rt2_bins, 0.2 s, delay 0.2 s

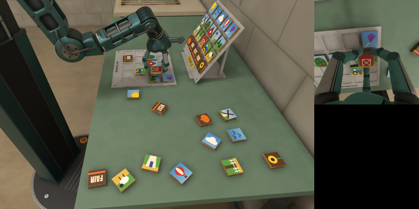R 423 263 881, 10 0 -99, -24 -97 -2, 44, tips 0 -20 152, 18 10 153, -44 25 153. Base. Camera 603 -464 1378, -19 70 -69, 96 27 1

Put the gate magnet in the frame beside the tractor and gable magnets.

0 100 148 123 128 123 133 205 128 128 128 128 128 128 128 128 128 128 128 128
